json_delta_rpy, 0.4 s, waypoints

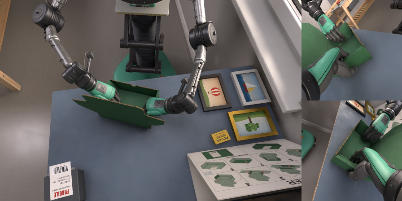R 546 -106 856, -2 -14 -99, 15 98 -14, 34, tips 15 25 124, 21 74 125, 4 75 125, -12 77 122, -27 73 109. L 587 103 841, 0 -6 -100, 19 98 -6, 5, tips 18 -36 124, 20 -55 124, 5 -56 123, -12 -55 120, -27 -57 109. Base. Camera 881 112 1626, -40 -3 -92, -8 100 0

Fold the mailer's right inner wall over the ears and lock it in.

{"right": {"position": {"x": 1.3, "y": -5.8, "z": -4.1}, "rotation": {"roll": -3.2, "pitch": 0.4, "yaw": 0.2}, "grip": 0.27, "thumb": {"thumb_x": 0.0, "thumb_y": 5.1, "thumb_z": 0.0}, "index": {"index_x": -0.9, "index_y": -5.6, "index_z": -0.4}, "middle": {"middle_x": 0.0, "middle_y": -4.0, "middle_z": 0.0}, "ring": {"ring_x": 0.0, "ring_y": -0.8, "ring_z": 0.0}, "little": {"little_x": 0.0, "little_y": -4.5, "little_z": 0.0}}, "left": {"position": {"x": 0.3, "y": -1.0, "z": -4.4}, "rotation": {"roll": 0.1, "pitch": 0.2, "yaw": 0.1}, "grip": 0.00, "thumb": {"thumb_x": 1.0, "thumb_y": -17.1, "thumb_z": -6.0}, "index": {"index_x": 0.5, "index_y": 6.3, "index_z": -2.3}, "middle": {"middle_x": -0.5, "middle_y": 1.5, "middle_z": -0.4}, "ring": {"ring_x": 0.1, "ring_y": 1.7, "ring_z": -0.4}, "little": {"little_x": -0.8, "little_y": -0.7, "little_z": -0.2}}}
